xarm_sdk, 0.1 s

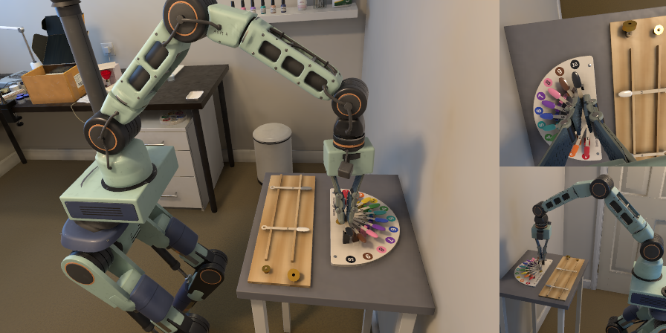R 601 -73 78, 1 -5 -100, -99 -16 0, 7. Base. Camera 549 -745 648, -20 82 -54, 98 17 -10
arm.set_servo_cartesian([600.7, -72.9, 78.2, -180.0, -3.0, -81.0])
arm.set_gripper_position(41)
base.move(0.0, 0.0, 0.0)

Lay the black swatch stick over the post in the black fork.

arm.set_servo_cartesian([601.1, -74.3, 73.3, -180.0, -3.0, -81.1])
arm.set_gripper_position(0)
base.move(-0.1, 0.0, 0.0)
